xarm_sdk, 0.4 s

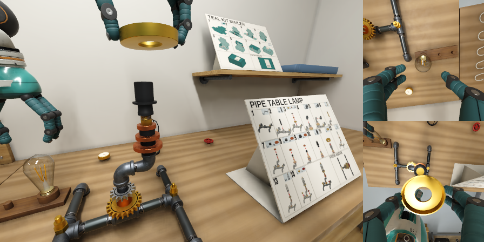R 440 26 384, 0 -5 -100, 44 -90 4, 80, tips 0 -50 146, 12 47 146, -12 47 146. L 518 324 193, 0 0 -100, -12 99 0, 71, tips 0 45 146, 12 -44 147, -12 -43 147. Base. Head -4 16. Camera 201 -6 312, 96 -7 -28, -7 -100 0
right.set_servo_cartesian([440.0, 25.6, 383.7, 177.6, 1.0, 26.3])
right.set_gripper_position(541)
right.move_thumb(0.0, -50.5, 145.5)
right.move_index(11.5, 46.6, 146.4)
right.move_middle(-11.5, 47.2, 146.5)
left.set_servo_cartesian([517.6, 324.3, 192.7, -179.8, -0.2, -173.1])
left.set_gripper_position(481)
left.move_thumb(0.0, 44.9, 145.8)
left.move_index(11.5, -43.8, 146.7)
left.move_middle(-11.5, -43.4, 146.8)
base.move(0.0, 0.0, 0.0)
head.move(-4.0, 16.0)

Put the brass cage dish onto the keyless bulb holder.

right.set_servo_cartesian([433.4, 37.8, 348.7, 177.4, 0.7, 18.1])
right.set_gripper_position(440)
right.move_thumb(0.0, -32.0, 144.4)
right.move_index(11.5, 30.9, 145.4)
right.move_middle(-11.5, 31.7, 145.5)
left.set_servo_cartesian([517.7, 324.0, 192.8, -179.8, -0.1, -173.1])
left.set_gripper_position(482)
left.move_thumb(0.0, 44.7, 145.8)
left.move_index(11.5, -44.2, 146.7)
left.move_middle(-11.5, -43.8, 146.8)
base.move(0.3, -0.2, 0.0)
